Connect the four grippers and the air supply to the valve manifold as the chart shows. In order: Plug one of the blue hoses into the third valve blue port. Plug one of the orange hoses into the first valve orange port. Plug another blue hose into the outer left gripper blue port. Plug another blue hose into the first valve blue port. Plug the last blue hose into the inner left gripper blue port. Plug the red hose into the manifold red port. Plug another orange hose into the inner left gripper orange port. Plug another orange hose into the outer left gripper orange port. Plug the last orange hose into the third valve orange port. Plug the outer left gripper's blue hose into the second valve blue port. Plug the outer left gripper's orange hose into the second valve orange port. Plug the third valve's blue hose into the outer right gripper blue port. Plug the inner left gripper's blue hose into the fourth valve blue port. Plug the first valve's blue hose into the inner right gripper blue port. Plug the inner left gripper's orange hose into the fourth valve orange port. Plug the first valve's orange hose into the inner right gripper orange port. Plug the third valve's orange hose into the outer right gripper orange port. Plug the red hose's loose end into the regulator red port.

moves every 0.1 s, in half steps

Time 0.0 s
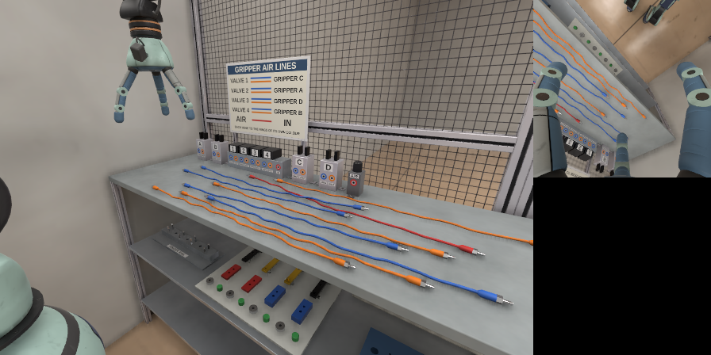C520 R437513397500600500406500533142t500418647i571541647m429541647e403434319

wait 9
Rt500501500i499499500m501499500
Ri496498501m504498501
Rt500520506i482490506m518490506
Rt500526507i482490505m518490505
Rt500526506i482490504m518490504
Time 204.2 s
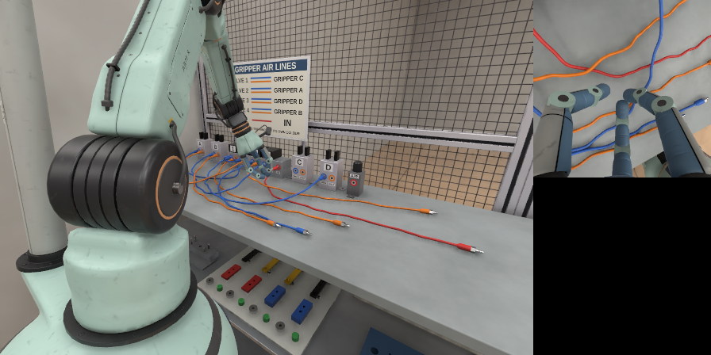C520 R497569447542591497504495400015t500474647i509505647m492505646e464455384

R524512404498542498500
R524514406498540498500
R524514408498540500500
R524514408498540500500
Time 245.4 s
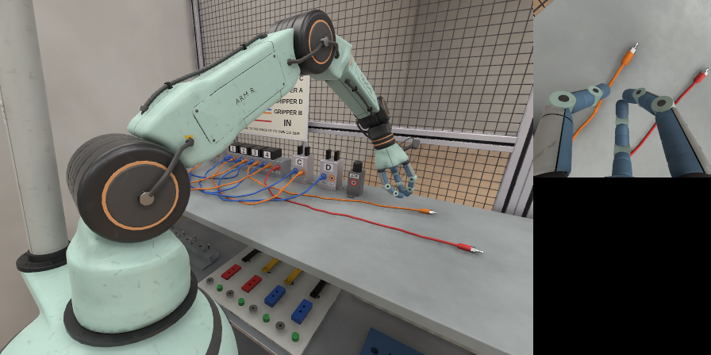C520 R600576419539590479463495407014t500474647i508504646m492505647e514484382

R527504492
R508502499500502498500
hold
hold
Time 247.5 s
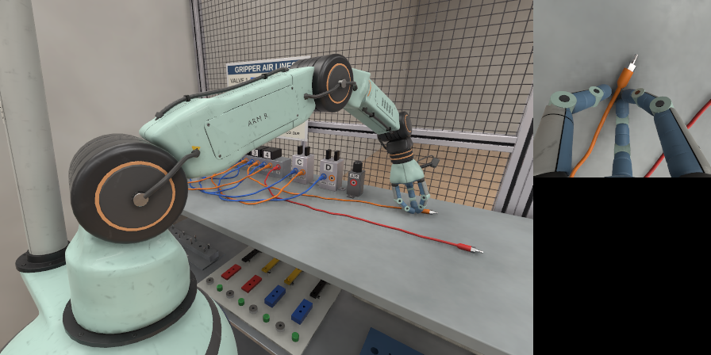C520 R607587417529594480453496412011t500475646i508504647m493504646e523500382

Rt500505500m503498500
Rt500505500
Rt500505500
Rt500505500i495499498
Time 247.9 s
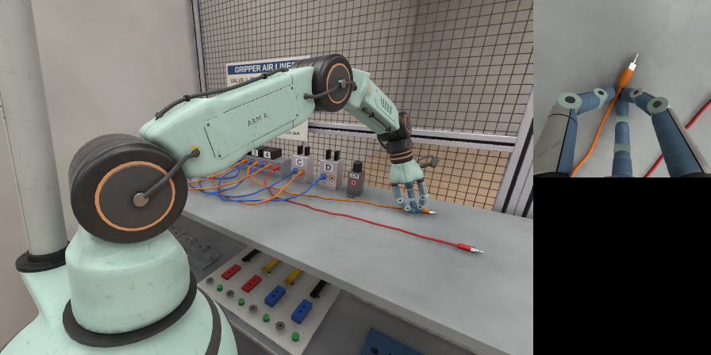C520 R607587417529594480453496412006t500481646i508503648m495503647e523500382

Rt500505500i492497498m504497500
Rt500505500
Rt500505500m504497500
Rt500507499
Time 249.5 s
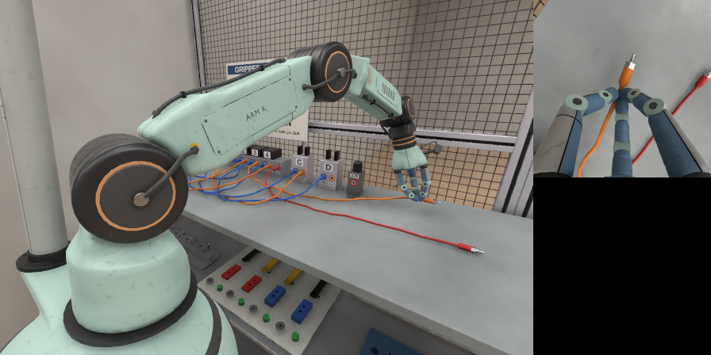C520 R607577416528594480453495412001t500486648i507501650m497502648e522495380

hold
R500500500
hold
R488494501500494500500
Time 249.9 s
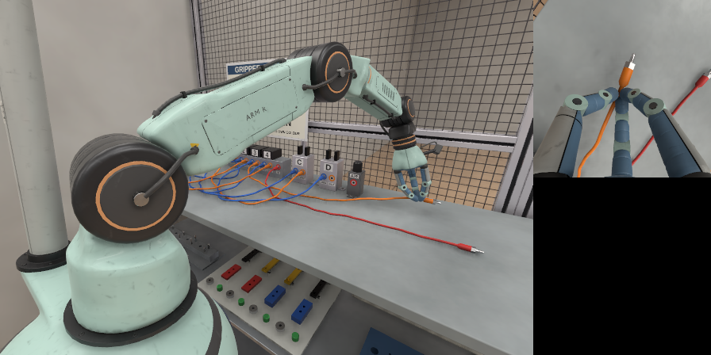C520 R607577416528594480454495411001t500486647i507501650m497502648e522495380

R468484503498484498500
R443470505497474494500
R427462508495466494500
R417460509493462493500t500516491i475488482m521488484
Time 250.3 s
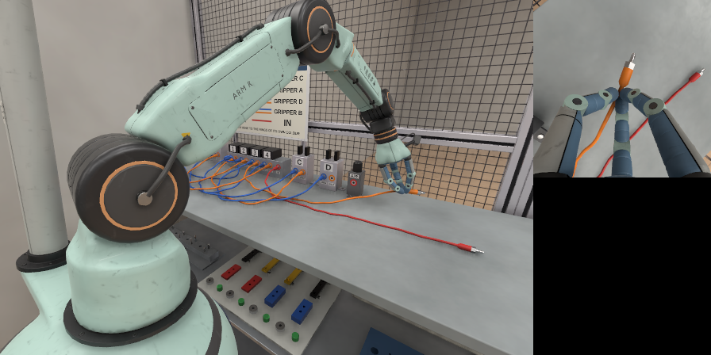C520 R594571418537592484474493404001t500486647i507501650m497502648e512479379

R417464509493462493500t500519490i472486479m525486481
R417470511493462493500t500515492i476489484m520489486
R417476511493460493500
R419482513493460493500t500518491i473487481m523487483
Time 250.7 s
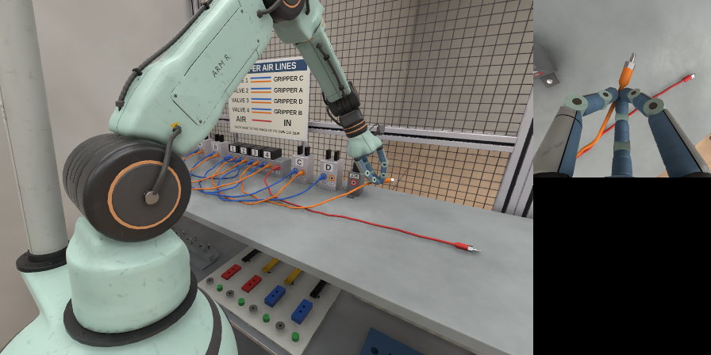C520 R576564421546588491504488401001t500486647i507501649m497502648e498462375

R420488515495462494500t500520489i470485477m526485479
R422496518495462494500t500523486i467484473m529484475
R424502520493460493500t500525484i465482469m532482471
R425508528493460493500t500528482i462481465m534481467
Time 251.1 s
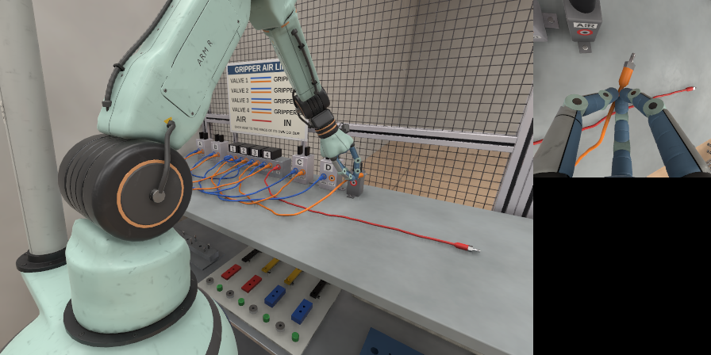C520 R559564426552585502532482407000t500486647i506501649m497501648e487454372

R427512534493462493500t500529481i461480463m535480465
R430516540493462493500
R434520547495460494500m535481466
R448528548495464494500
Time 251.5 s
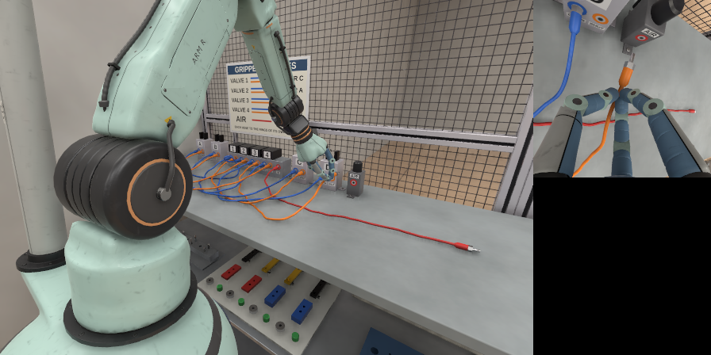C520 R544567436555583514557475421000t500486647i506501649m497501648e481453374

R468536550495468494500
R490538543496476496500t500526484i464482468m532482470
R507534533498484498500t500520489i471486477m526486479
R510522519500492500500
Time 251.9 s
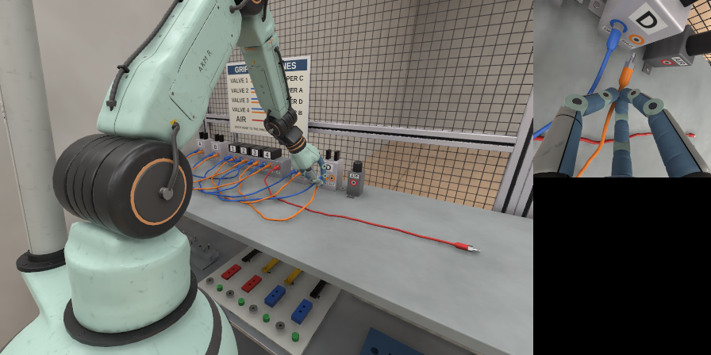C520 R543574444555581519567471432000t500486647i506501649m496501648e482458381

R505508508t500515492i477489484m520489486
hold
hold
Rm520489486
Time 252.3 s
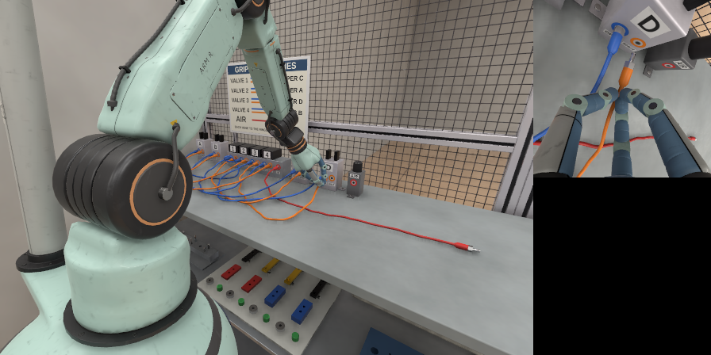C520 R543575445554581520568472432001t500486647i506501649m496501648e483459381

R504502502
R509504507
R511506509
R511504509
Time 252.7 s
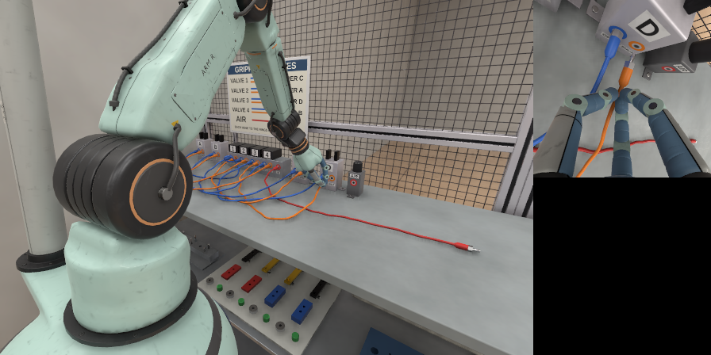C520 R545576446554582520568472432001t500486647i506501649m496501648e484460382

R507502507
R504502504
hold
hold
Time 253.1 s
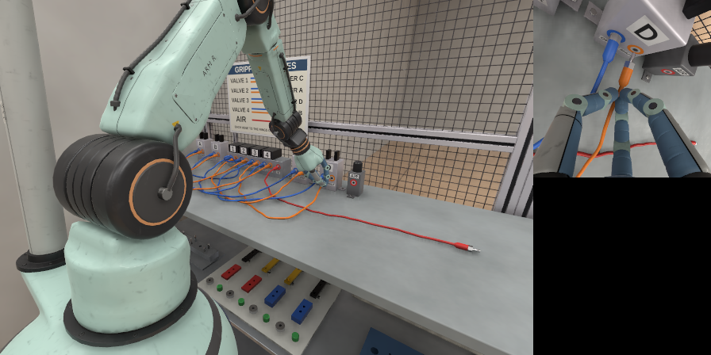C520 R546577447554582520568472432001t500486647i506501649m496501648e485461383

R504502502
R506504504
R506504504
R506504502
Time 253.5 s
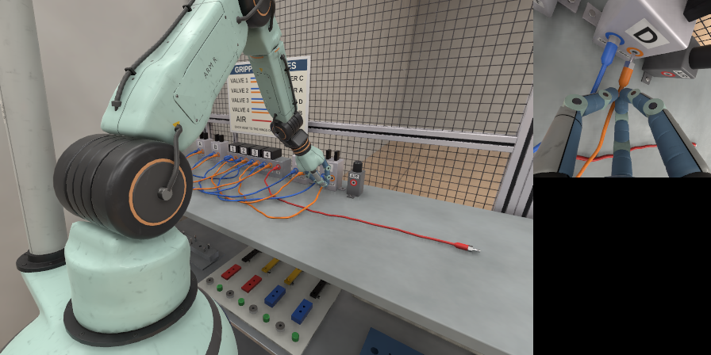C520 R547577448554582520568472432001t500486647i506501649m496501648e485462384

R506502502
R504502502
R504500504
R503498506
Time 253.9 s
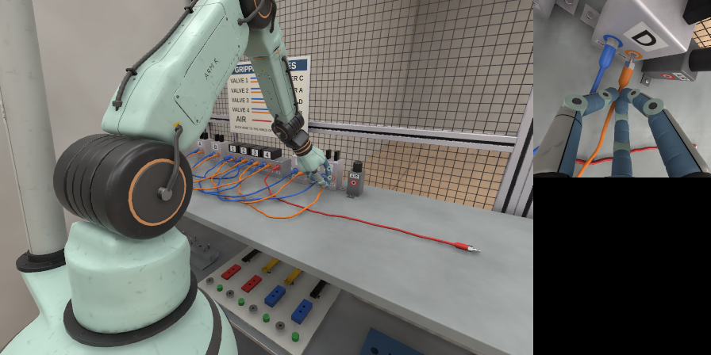C520 R548578449554582520568472432001t500486647i506501649m496501648e486463384

R504498504
R502500502
hold
Rt500518491i474487481m523487483
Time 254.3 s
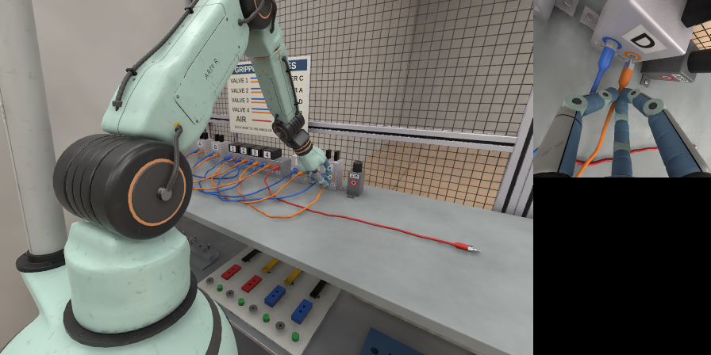C520 R548578449554582520568472432001t500486647i506501649m496501648e486463385

R502500502t500522488i469485475m528485477
R505500506t500524485i466483471m531483473
R509500513t500526483i464482467m533482469
R513500517t500529481i462480463m535480465
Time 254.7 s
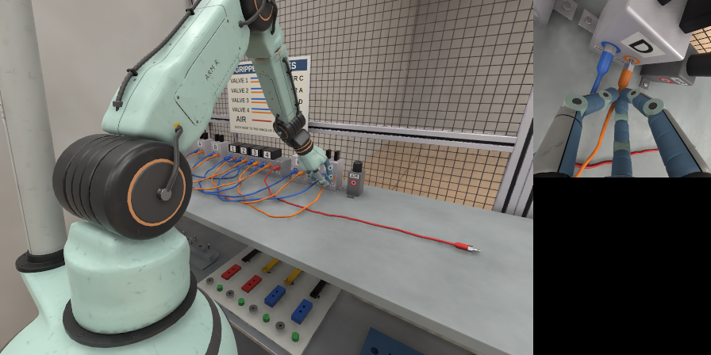C520 R549578450554582520568472432000t500486647i506501649m496501648e486464385

R513500517
R514500519502498498500
R518500524
R514500521t500528482
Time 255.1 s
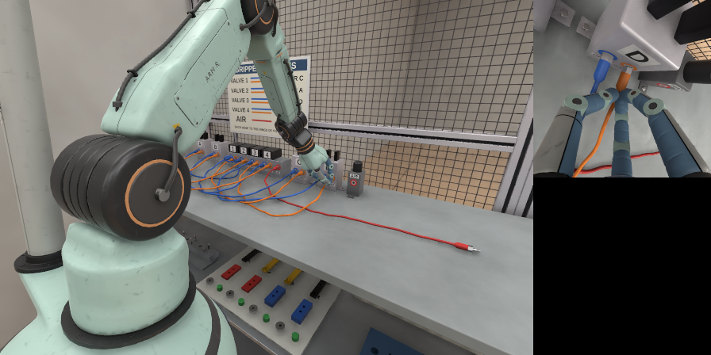C520 R551577452554581521568472433000t500486647i506501649m496501648e487465386

Rm535481466
R503502506
R500504500
R497504494
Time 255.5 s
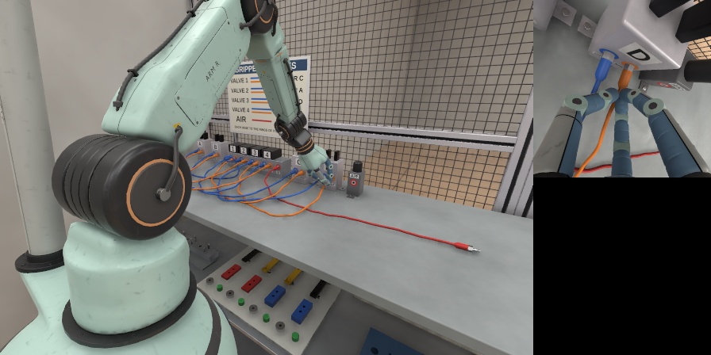C520 R550577452554581521568472433000t500486647i506501649m496501648e487464386

R495502492
R497502494
hold
hold
R498502498
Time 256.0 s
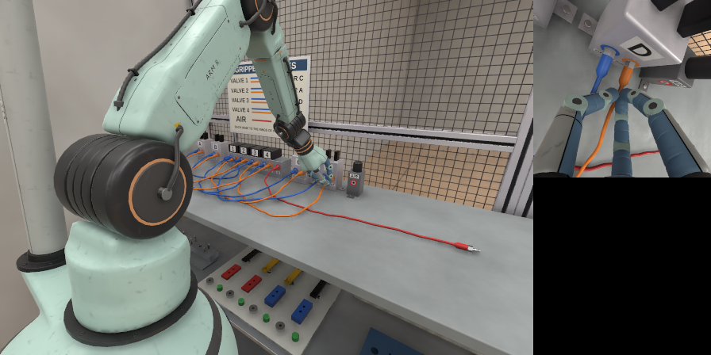C520 R550577451555581521568472433000t500486647i506501649m496501648e486463385

Rt500512493i476489482m521489483
Rt500488500i506506501m493505501
Rt500488500
Rt500490500i504505500m495504500
Ri500501498m498501499
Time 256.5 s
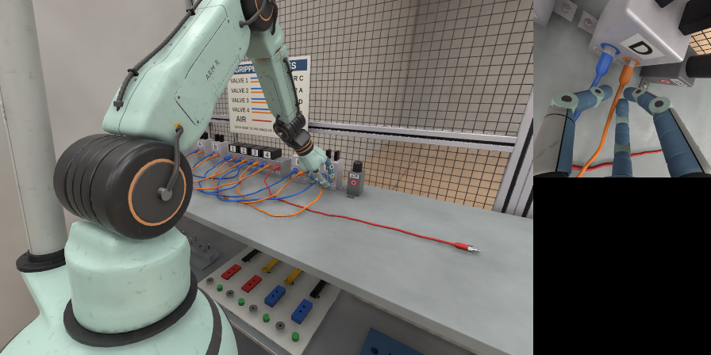C520 R550578450555581521568472433014t500476647i511506649m492505648e486464385

Ri498499497
hold
hold
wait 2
R495474494
